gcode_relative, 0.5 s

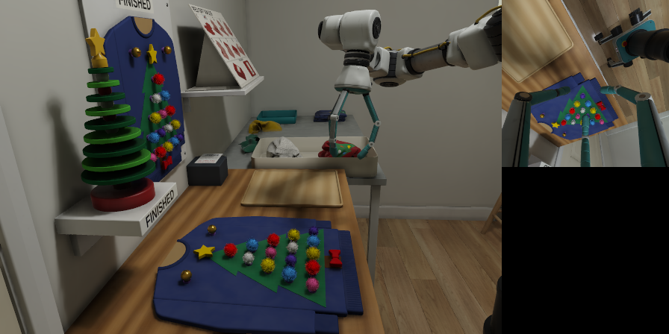R 398 -150 1018, 14 22 -97, -50 86 13, 69, tips 0 -41 200, 36 20 200, -35 20 199. Base. Camera 466 717 1281, 17 -93 -32, -98 -16 -6

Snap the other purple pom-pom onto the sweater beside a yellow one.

G91 G1 X-1.3 Y-1.3 Z0.1 A0.0 B0.0 C0.0 S69.8
